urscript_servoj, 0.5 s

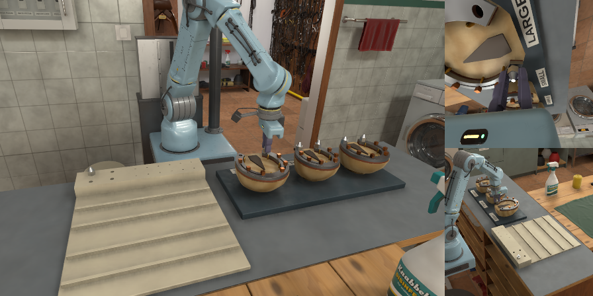R joints -14 20 13 112 -20 57 -66, 456 186 119, -1 2 -100, -99 17 1, 17. Torso joints 438. Base. Camera 1159 -196 486, -85 30 -44, 31 95 3
servoj([-0.2458, 0.3506, 0.2307, 1.9593, -0.3417, 0.9886, -1.1497])
rq_move(196)
set_torso([0.438])
set_base([0.000, 0.000, 0.0000])

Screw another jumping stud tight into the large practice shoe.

servoj([-0.4437, 0.3727, -0.0071, 1.9349, -0.2343, 0.9955, -0.1614])
rq_move(255)
set_base([0.000, 0.000, -0.0001])
